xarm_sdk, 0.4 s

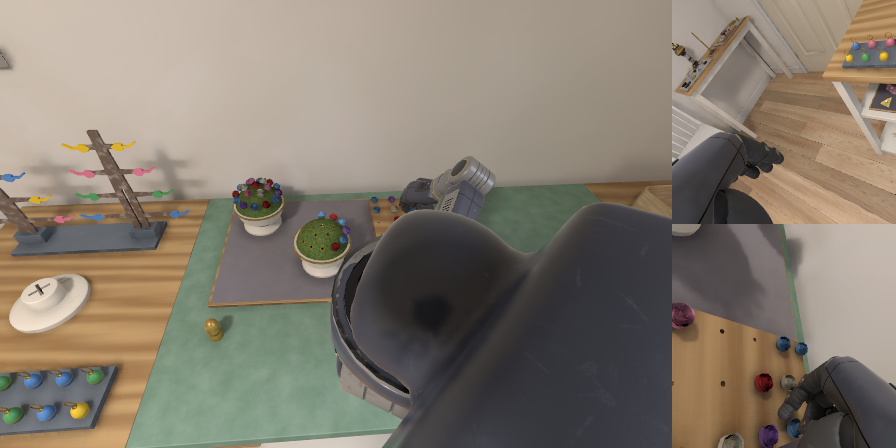R 212 -747 59, -4 -34 -94, 99 -13 0, 18, tips 15 24 124, 16 70 125, 7 44 74, -10 40 66, -22 40 59. L 422 442 294, 0 0 -100, -100 0 0, 96, tips 15 12 123, 21 -106 124, 4 -106 125, -13 -107 122, -28 -104 102. Base. Head -60 43. Camera 73 -72 638, 36 -63 -68, -87 -50 0
right.set_servo_cartesian([211.6, -747.3, 59.1, 179.9, 19.9, 82.5])
right.set_gripper_position(160)
right.move_thumb(14.9, 23.9, 123.9)
right.move_index(15.5, 70.0, 125.0)
right.move_middle(6.6, 43.8, 74.5)
right.move_ring(-9.7, 40.3, 66.0)
right.move_little(-21.7, 39.5, 59.1)
left.set_servo_cartesian([422.1, 442.3, 294.3, 179.9, -0.1, -90.0])
left.set_gripper_position(850)
left.move_thumb(15.1, 12.0, 123.1)
left.move_index(21.1, -105.7, 124.2)
left.move_middle(4.0, -106.2, 125.3)
left.move_ring(-12.5, -106.9, 121.5)
left.move_little(-28.1, -104.4, 102.2)
base.move(0.0, 0.0, 0.0)
head.move(-60.2, 43.0)

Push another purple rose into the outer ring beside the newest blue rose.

right.set_servo_cartesian([211.2, -747.1, 50.4, 179.9, 20.0, 82.5])
right.set_gripper_position(142)
right.move_thumb(14.9, 26.9, 123.9)
right.move_index(14.6, 68.0, 125.0)
right.move_middle(6.6, 43.8, 74.2)
right.move_ring(-9.8, 40.3, 66.1)
right.move_little(-21.5, 39.5, 59.1)
left.set_servo_cartesian([422.1, 442.2, 294.3, 179.8, -0.2, -90.0])
base.move(-0.2, -0.1, 0.0)
head.move(-60.0, 43.1)
